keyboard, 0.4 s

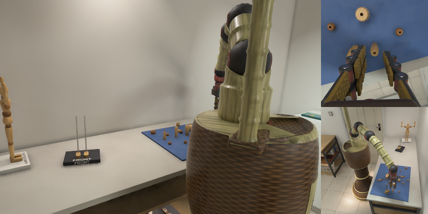R 380 404 1507, -1 100 0, -27 0 96, 32. Base. Camera 1341, 1 24 97, 100 -3 0

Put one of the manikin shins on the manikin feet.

> d3 f23
